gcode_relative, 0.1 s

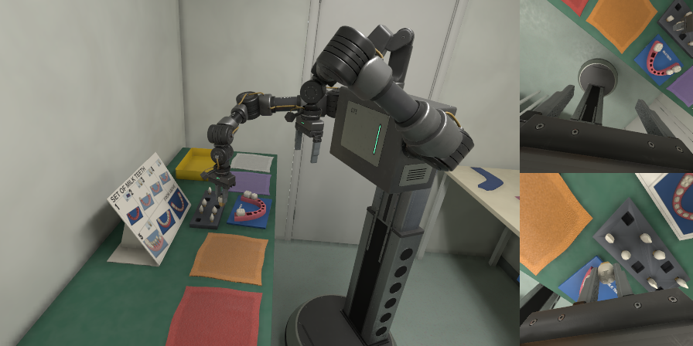R 548 -297 922, 1 0 -100, 58 -81 1, 25. L 313 -47 1212, 0 0 -100, 0 -100 0, 110. Base. Camera 804 818 1588, -32 -85 -43, -94 33 6

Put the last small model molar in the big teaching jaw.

T1 G91 G1 X-12.4 Y2.1 Z0.1 A0.1 B0.0 C-3.7 S0.2
